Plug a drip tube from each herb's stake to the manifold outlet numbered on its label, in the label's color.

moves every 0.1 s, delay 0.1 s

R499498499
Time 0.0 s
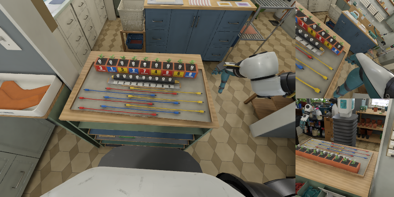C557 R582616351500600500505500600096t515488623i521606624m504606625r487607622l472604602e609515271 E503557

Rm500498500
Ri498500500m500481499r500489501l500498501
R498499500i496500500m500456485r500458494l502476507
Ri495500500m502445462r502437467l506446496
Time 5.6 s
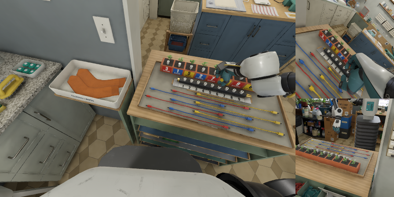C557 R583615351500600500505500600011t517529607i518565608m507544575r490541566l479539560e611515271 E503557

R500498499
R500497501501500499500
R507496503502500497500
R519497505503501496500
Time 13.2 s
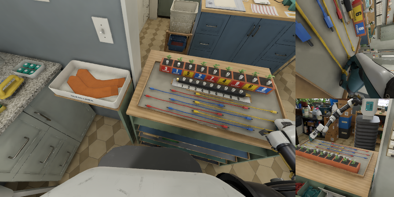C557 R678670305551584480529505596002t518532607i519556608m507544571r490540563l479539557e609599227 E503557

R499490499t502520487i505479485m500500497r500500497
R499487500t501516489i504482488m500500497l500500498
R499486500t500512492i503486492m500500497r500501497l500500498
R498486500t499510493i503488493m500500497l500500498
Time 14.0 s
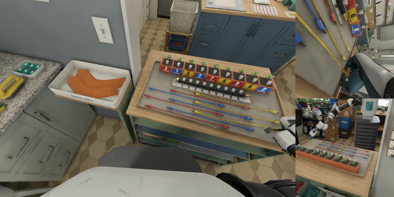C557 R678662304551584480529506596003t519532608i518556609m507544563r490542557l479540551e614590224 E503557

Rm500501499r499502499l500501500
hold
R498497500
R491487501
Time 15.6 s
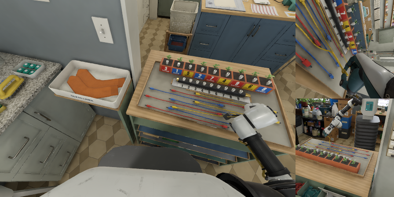C557 R624645315551584480529505596003t517533608i518556609m507545561r490543555l478542550e602606221 E503557

R464493507t501517489i504481487r500500501
R479496505t500513491i503485490r500501500
R493499502t500510493i503487492
hold
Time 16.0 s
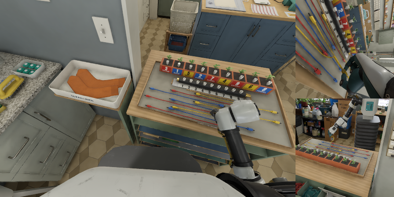C557 R613643317551584480529505596003t517533608i519556609m507545562r490543555l478542550e582622227 E503557

hold
hold
hold
R498499501
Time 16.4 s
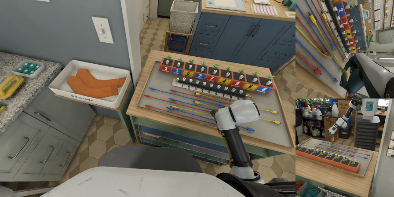C557 R613643317551584480529506595003t517533608i518556609m507545562r490544555l478542550e581622228 E503557

R498500501
R499500501
hold
hold
hold
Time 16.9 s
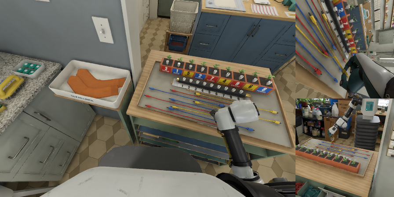C557 R613644317551584480529506595003t517533608i518556609m507545562r490544555l478542550e581623228 E503557

hold
R499498500e505502500
R499497500e508505501
Re512508503
Re514510504
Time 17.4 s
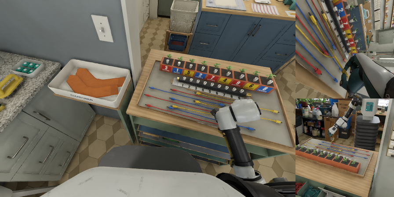C557 R613642317551584480529506595003t517533608i518556609m507545562r490544555l478542550e582622228 E503557

Re515511505
Re516510505
R498498501e515509505
Re513507504
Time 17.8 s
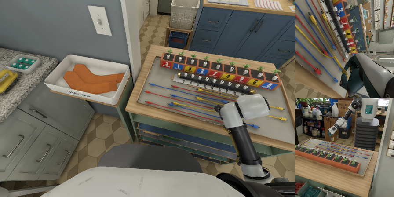C557 R613633316551584480529506596003t517533608i518556609m507545562r490544555l478542550e587618229 E503557

Re512504503
R499498501
hold
hold
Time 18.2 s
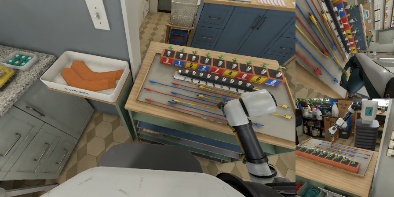C558 R612628315551584480529506595003t517533608i518556609m507545562r490544555l478542550e591617230 E503557

hold
hold
hold
R496500515506504502500
R494500529512508505500
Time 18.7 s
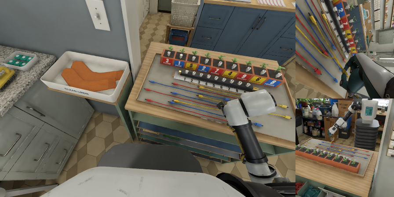C558 R612629315551584480529506595003t517533608i518556609m507545562r490544555l478542550e591617230 E503557

R493501533517511508500
R494501531521512510500
R495501528523513510500r500499501l501499501
R495500525523514510500t500512491i503485490
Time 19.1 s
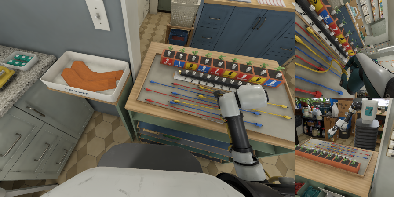C558 R610630328538592494544488589003t517533608i518556609m507545562r490544555l478542550e582623238 E503557

R495500523523514510500t500512492i503486491
R495501523523514510500t500510493i503487492
R495502522523514510500r500500499
R494502522523514510500
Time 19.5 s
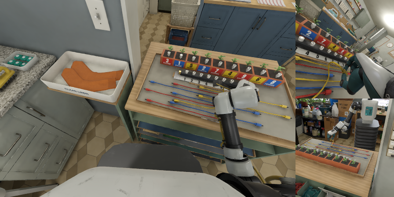C558 R608631340525595520565469570003t517533607i518556609m507545562r490543556l478541551e575625240 E503557

R495502522523513510500
R495502522523513511500
R495502521522514511500
R495502521523514510500
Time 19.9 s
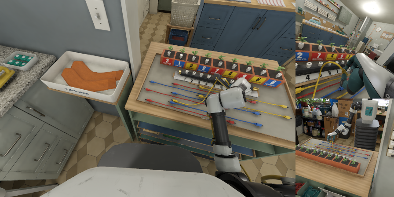C558 R605632351517587547582461542003t517533607i518556609m507545562r490543556l478541551e567628243 E503557

R495503523523514510500
R495504524523514511500
R495503526523514511500
R496505527523514510500
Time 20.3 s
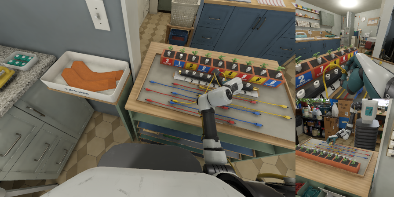C558 R604633360517572567593465515003t517533607i518556609m507545562r490543556l478541551e559629249 E503557

R499506528522513510500
R502507529521512510500
R504507527514508506500
R505506522506503503500
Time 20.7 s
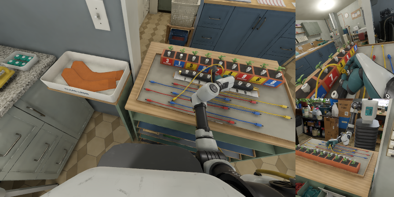C558 R604635375524547585597482483003t517533607i518556609m507545562r490543556l478541551e555627261 E503557

R505505516
R504503511
R502501505
hold
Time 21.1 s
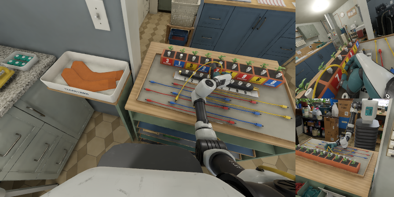C558 R606638383525543587597485479003t517533607i518556609m507545562r490543556l478541551e555624269 E503557

hold
hold
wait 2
R499497498
hold
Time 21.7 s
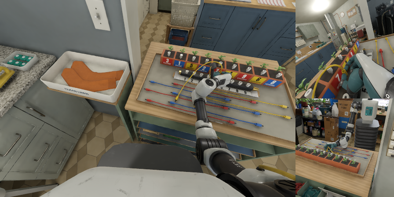C558 R606638384525543587597486480003t517533607i518556609m507545562r490543556l478541551e556623270 E503557

hold
hold
R497499497500501501500
R495499495499500502500
R494499494499500503500
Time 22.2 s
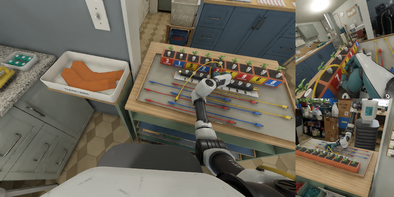C558 R606639383525544587597487479003t517533607i518556609m507545562r490543556l478541551e555624269 E503557

R495499494499500503500
R495499494499500503500
R495499495499500502500
R496499496
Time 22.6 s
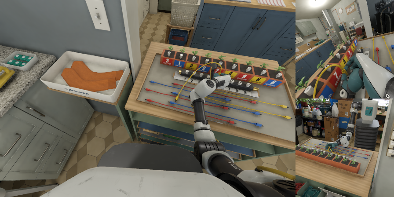C558 R604639381523546586597490480003t517533607i518556609m507545562r490543556l478541551e554625267 E503557

R498498498500500501500
hold
hold
R500497500499501503500
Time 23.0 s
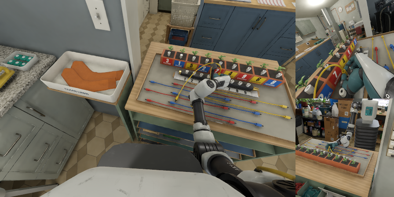C558 R603639380522547586598492480003t517533607i518556609m507545562r490543556l478541551e553625267 E503557

R501496500497500506500
R500498500498500505500
R499500499
R498502499
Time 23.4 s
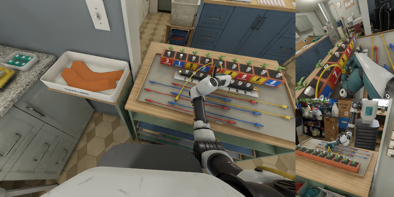C558 R604639380519550584598497479003t517533607i518556609m507545562r490543556l478541551e553625268 E503557

R499502499
R500503499
R501504499t501511493i503486491
R501504499t501513491i503484489
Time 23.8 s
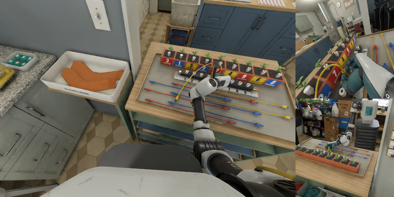C558 R604640380519550584598497479003t517533607i518556609m507545562r490543556l478541551e553625268 E503557

Rt501516490i504482488
R500503500t501518488i504480486
Rt501520486i504479484
Rt501522485i505477483
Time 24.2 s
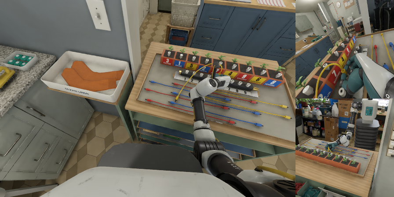C558 R604640381519550585598497479003t518533607i519556609m507545562r490543556l478541551e554625268 E503557

hold
R500505500
R500507500i505477482
R500508499
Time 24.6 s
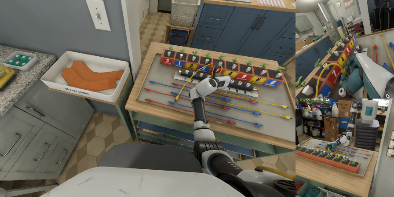C558 R604641381519550585598497479003t518533608i519556609m507545562r490543556l478541551e554625268 E503557

R500508499
hold
R499507500499500500500
hold
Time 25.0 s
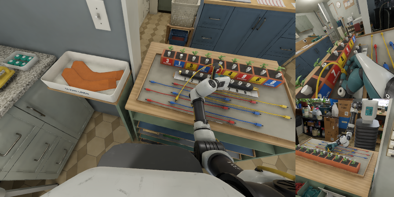C558 R604642381519550585598497479003t519533608i519556609m507545562r490543556l478541551e554625268 E503557

hold
R499503500t499517488i503482488
R499500499t500506497i501493497
R499499500t500499500i500501500
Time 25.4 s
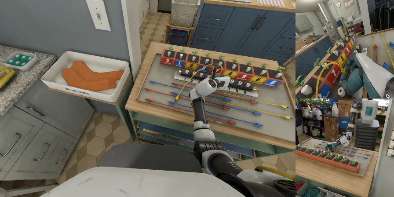C558 R604642381519550584598497479003t519533608i519556609m507545562r490543556l478541551e554625268 E503557

R499497500t500496500i499503500
R499494500502500499500t500494501i499505500
R499490500504500499500t499495500i499507499m500499505r500498504l500500503
R499488499505500499500t499500499i500505499m500498507r500499503l500499503
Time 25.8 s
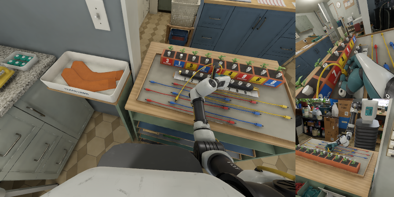C558 R604641380519549585598497479008t519529608i518559609m507545562r490543556l478541551e553625267 E503557

R499489499505500499500t499504498i500502499m500498507r500498507l501498506
R499493500t499504499m499500506r500499504
R499496500m499500505l500500503
Rr500500502l500500502
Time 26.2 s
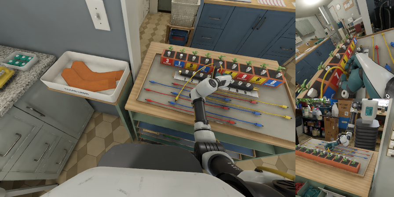C558 R604637381520544587598497479008t518531607i518563608m506543572r490540562l479539557e554625267 E503557

Rm500500502r500500502l500500502
Rt499504500i500495500r500500503
hold
Rt500504500i500495500
Ri501495500
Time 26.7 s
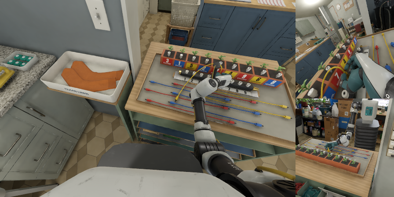C558 R604637381520544587598497479004t517533607i518561608m506543574r490540565l478539559e554625267 E503557

R499498499i500495500
Rt500502500i501495500
Rt500498499i500499499
Rt500504496i501495496m500500499r500500499l500500499
